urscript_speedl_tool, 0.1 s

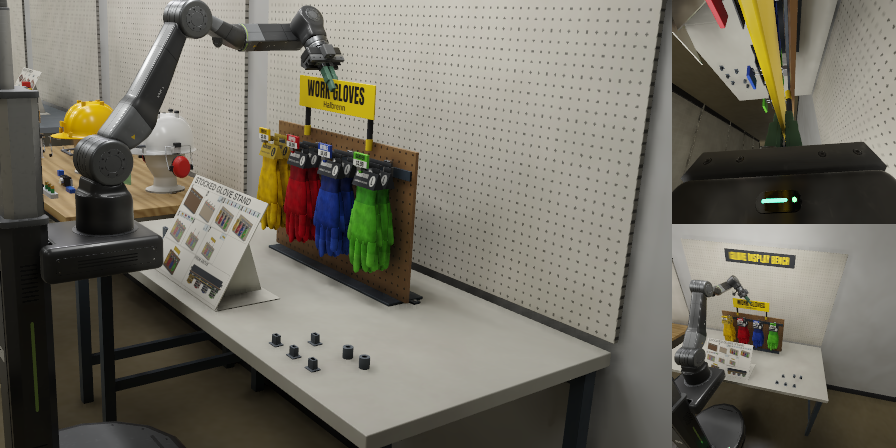R 2 175 2180, 38 76 -53, 82 0 58, 3. Base. Camera 718, 1 25 97, 100 -4 0

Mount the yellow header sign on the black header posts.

speedl(in_tool([0.000, 0.000, 0.000, 0.00, 0.00, 0.00]), a=5)
rq_move(184)
set_base([0.000, 0.000, 0.00])
